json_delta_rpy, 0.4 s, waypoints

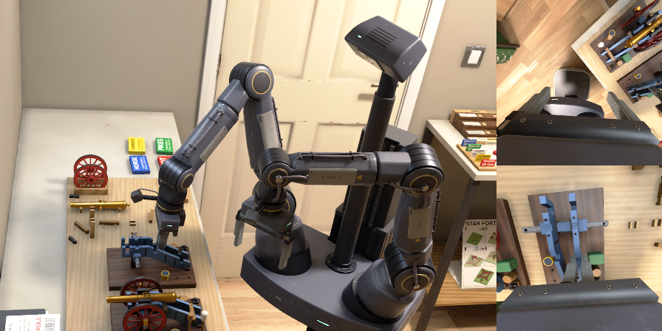R 326 -375 76, 7 -7 -99, -70 -71 0, 7. L 372 -65 251, 0 0 -100, 0 -100 0, 110. Base. Camera 1512 482 1208, -76 -41 -50, -54 83 14

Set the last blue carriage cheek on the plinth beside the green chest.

{"right": {"position": {"x": 0.2, "y": 0.1, "z": -0.7}, "rotation": {"roll": 0.1, "pitch": 0.0, "yaw": 0.0}, "grip": 0.20}, "left": {"position": {"x": 0.5, "y": -0.3, "z": 0.2}, "rotation": {"roll": 0.0, "pitch": -0.1, "yaw": 0.0}}, "base": {"forward": 0.0, "left": -0.1, "turn_left": 0.0}}
